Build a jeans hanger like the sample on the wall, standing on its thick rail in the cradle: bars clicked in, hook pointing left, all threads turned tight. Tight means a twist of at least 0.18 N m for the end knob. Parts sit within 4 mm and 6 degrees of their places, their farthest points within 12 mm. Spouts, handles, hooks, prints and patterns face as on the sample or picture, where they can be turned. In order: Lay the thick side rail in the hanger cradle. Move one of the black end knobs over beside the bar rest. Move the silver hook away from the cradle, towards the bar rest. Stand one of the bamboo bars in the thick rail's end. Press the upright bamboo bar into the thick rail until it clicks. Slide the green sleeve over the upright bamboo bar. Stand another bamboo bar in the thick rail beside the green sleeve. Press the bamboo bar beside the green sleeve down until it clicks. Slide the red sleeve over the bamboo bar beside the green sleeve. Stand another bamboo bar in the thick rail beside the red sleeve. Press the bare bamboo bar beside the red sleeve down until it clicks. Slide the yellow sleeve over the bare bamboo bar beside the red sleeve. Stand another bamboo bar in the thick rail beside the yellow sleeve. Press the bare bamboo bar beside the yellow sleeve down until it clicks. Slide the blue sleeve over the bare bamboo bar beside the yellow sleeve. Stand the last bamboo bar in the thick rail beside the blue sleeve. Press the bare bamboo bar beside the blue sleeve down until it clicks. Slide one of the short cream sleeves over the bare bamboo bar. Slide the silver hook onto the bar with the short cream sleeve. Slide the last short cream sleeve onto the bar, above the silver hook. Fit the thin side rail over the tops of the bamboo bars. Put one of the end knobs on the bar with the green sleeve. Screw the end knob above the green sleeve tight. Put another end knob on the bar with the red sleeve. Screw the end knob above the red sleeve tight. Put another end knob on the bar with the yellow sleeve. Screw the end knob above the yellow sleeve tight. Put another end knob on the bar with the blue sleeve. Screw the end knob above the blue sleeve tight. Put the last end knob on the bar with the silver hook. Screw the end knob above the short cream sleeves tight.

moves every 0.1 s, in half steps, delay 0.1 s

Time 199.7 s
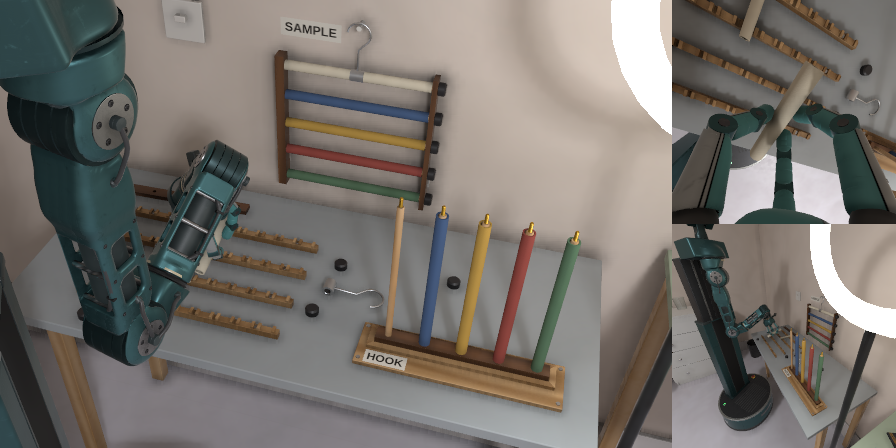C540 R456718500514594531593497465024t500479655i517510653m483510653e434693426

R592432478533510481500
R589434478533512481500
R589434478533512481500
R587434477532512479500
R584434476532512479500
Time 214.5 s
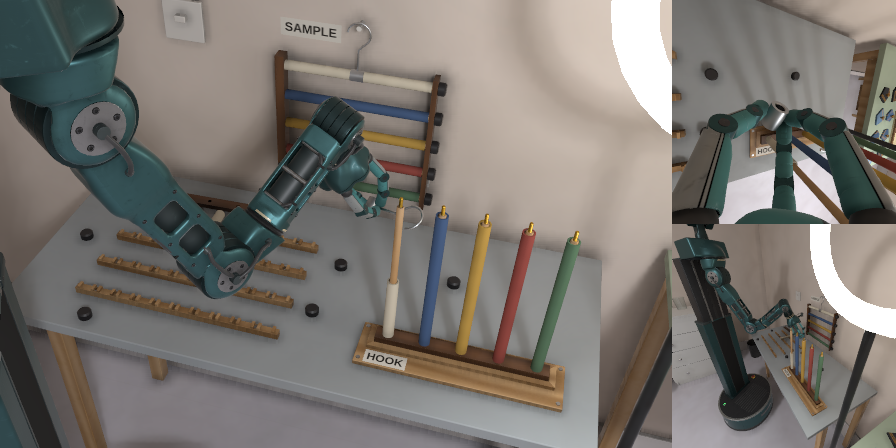C540 R523700508556581518567469432015t500471659i508505653m492505653e462685450

R523424484517522471500
R523424484517522471500
R522424482517522471500
R521426480517522471500
R522426478517522471500
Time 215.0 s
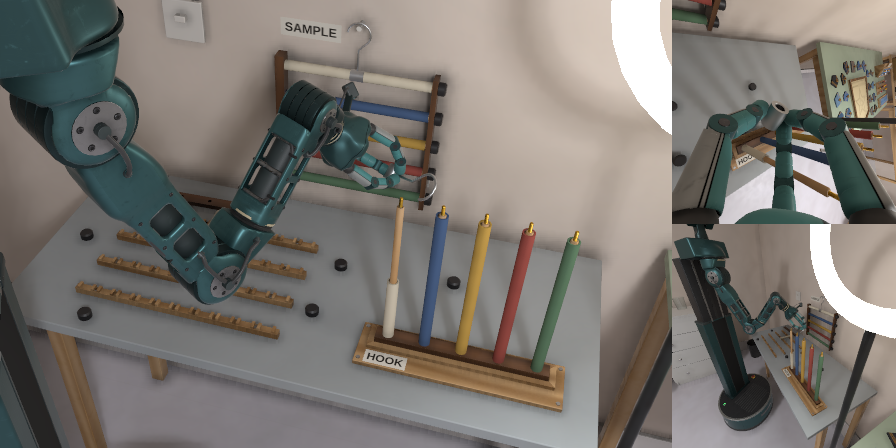C540 R530680503577561516544467416015t500471659i508505653m492505653e459686449

R523428475515522472500
R522428473517522471500
R523430470517522471500
R522432469517522471500
R521432467517522471500
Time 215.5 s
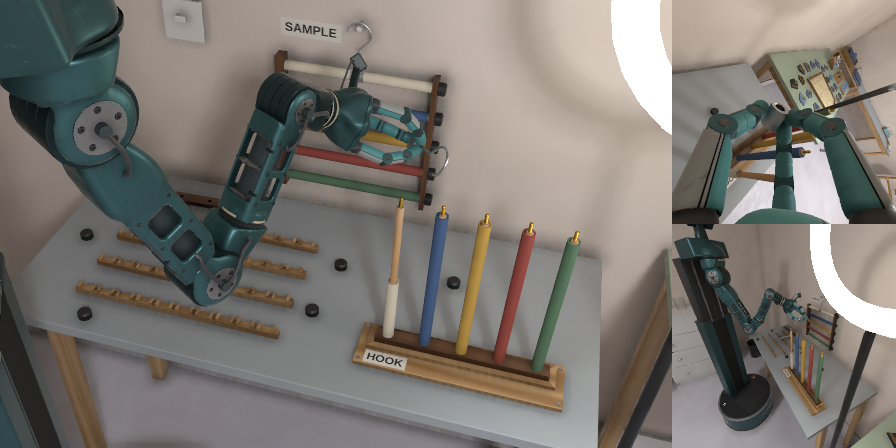C540 R536661496592539507519473406015t500471659i508505653m492505653e458687448

R521432467517524471500
R523434466517524471500
R523434466517522471500
R522434464517522471500
R521432465517522471500
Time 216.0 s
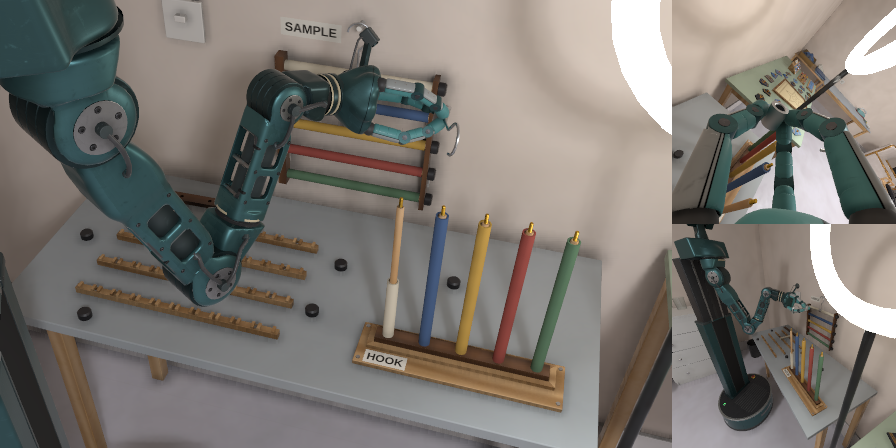C540 R542643487598515492494487401015t500471659i508505653m492505653e458687449

R521440470516520474500
R516450474513516478500
R512466480511512486500
R507478487506508490500
R504490496
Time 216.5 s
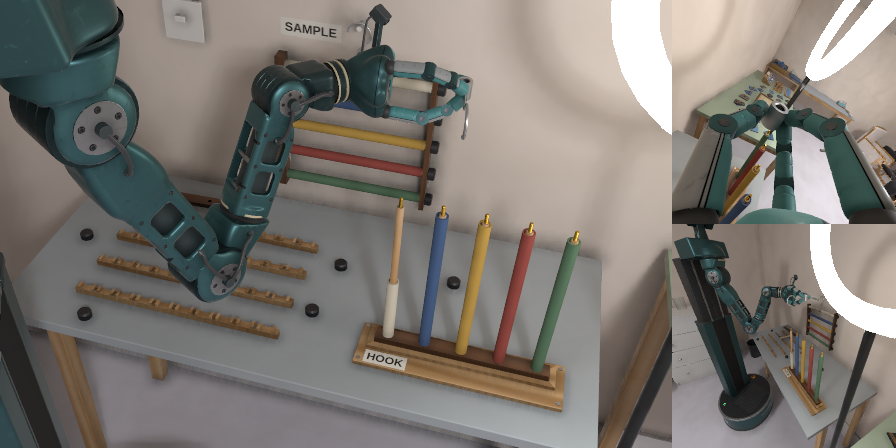C540 R546632480598502480480499402015t500471659i508505653m492505653e460686450

hold
R500500500
hold
B499500500
B490500500
B475500500
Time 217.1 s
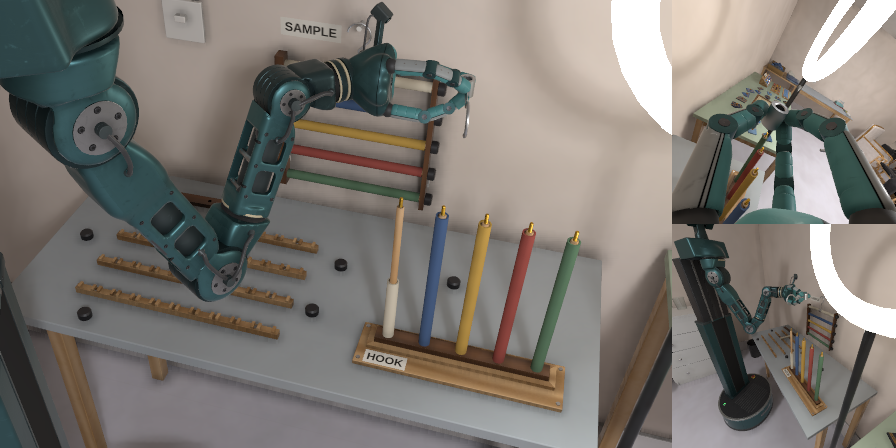C540 R546631480598500479479500402015t500471659i508505653m492505653e460686450

B460500500
B454500500
B458500501
B472500501
hold
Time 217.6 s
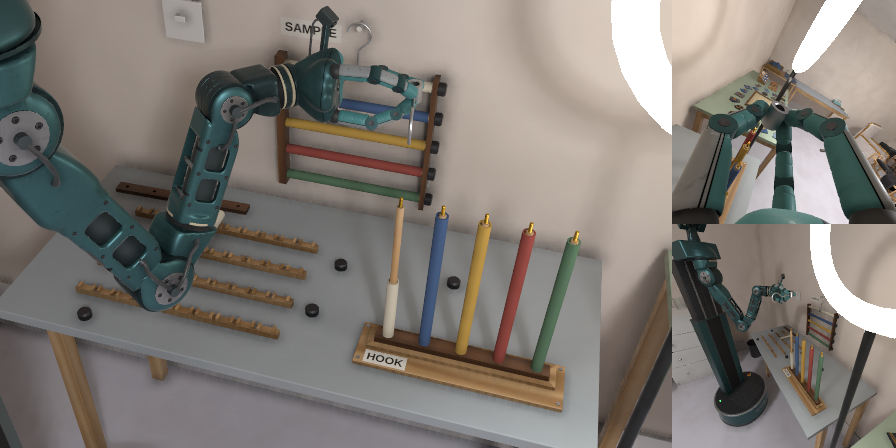C540 R524630474598499479479500402015t500471659i508505653m492505653e440686444

hold
hold
hold
hold
hold
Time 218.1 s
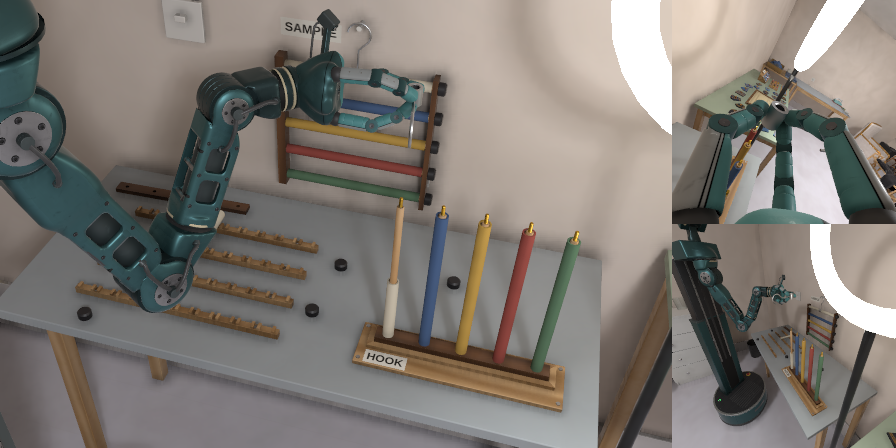C540 R528631475598500479479500402015t500471659i508505653m492505653e440686444

hold
hold
hold
hold
hold
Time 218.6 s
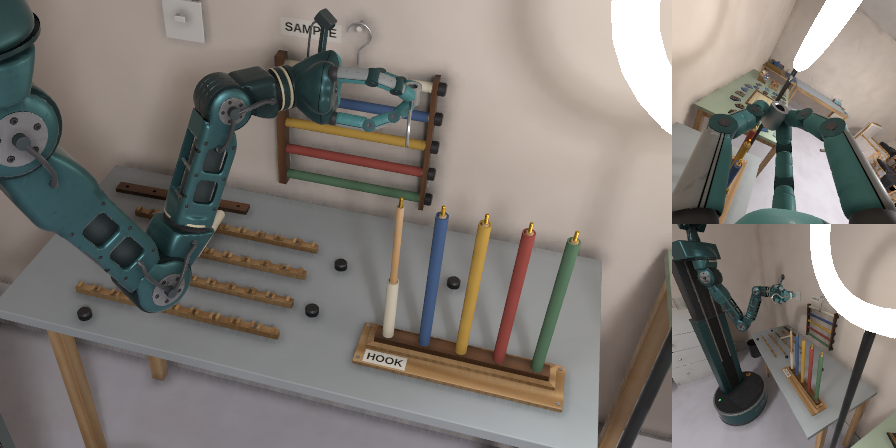C540 R527631474598500479479500402015t500471659i508505653m492505653e440686444

R497504499
R500518500e500518500
R503534501e501534502
R502546499e500546500
R500552500e495548494
